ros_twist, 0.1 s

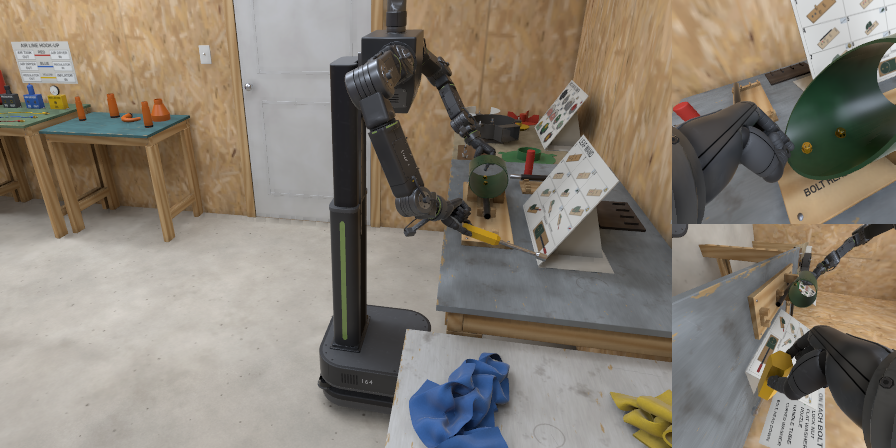R 317 -481 1019, 80 2 -60, 3 100 7, 12, tips 15 23 104, 12 58 105, 5 38 52, -9 36 47, -19 36 42. L 378 158 966, 1 -50 -87, -100 3 -3, 0, tips 17 -37 68, 15 -40 104, 5 -36 63, -9 -34 55, -19 -32 50. Base. Camera 270 -1672 1595, -23 87 -43, 97 24 -3

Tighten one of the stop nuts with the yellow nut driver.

right_twist: {linear: {x: 0.040, y: 0.139, z: 0.117}, angular: {x: 0.72, y: 0.19, z: 0.11}}
right_gripper: {position: 0.000}
right_thumb: {thumb_x: 0.000, thumb_y: 0.000, thumb_z: 0.000}
right_index: {index_x: 0.000, index_y: 0.000, index_z: 0.000}
right_middle: {middle_x: 0.000, middle_y: 0.000, middle_z: 0.000}
right_ring: {ring_x: 0.000, ring_y: 0.000, ring_z: 0.000}
right_little: {little_x: 0.000, little_y: 0.000, little_z: 0.000}
left_twist: {linear: {x: 0.000, y: 0.000, z: 0.000}, angular: {x: 0.00, y: 0.00, z: 0.00}}
left_gripper: {position: 0.000}
left_thumb: {thumb_x: 0.000, thumb_y: 0.000, thumb_z: 0.000}
left_index: {index_x: 0.000, index_y: 0.000, index_z: 0.000}
left_middle: {middle_x: 0.000, middle_y: 0.000, middle_z: 0.000}
left_ring: {ring_x: 0.000, ring_y: 0.000, ring_z: 0.000}
left_little: {little_x: 0.000, little_y: 0.000, little_z: 0.000}
cmd_vel: {linear: {x: 0.000, y: 0.000}, angular: {z: 0.00}}
